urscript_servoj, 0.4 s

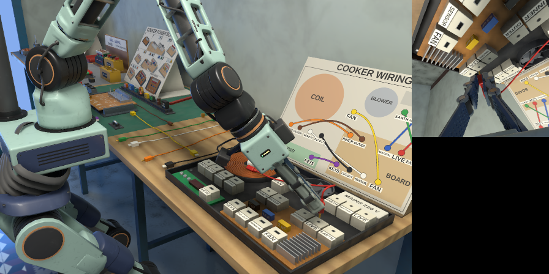R joints 56 37 -21 107 91 32 -111, 315 -566 885, 51 -40 -76, 61 79 0, 11. Torso joints 303. Base. Camera -195 -942 1257, 53 76 -38, 82 -58 0
servoj([0.9818, 0.6414, -0.3654, 1.8699, 1.5830, 0.5597, -1.9447])
rq_move(235)
set_torso([0.303])
set_base([0.000, 0.000, 0.0000])

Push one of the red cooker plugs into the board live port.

rq_move(255)
set_base([0.000, 0.000, -0.0001])
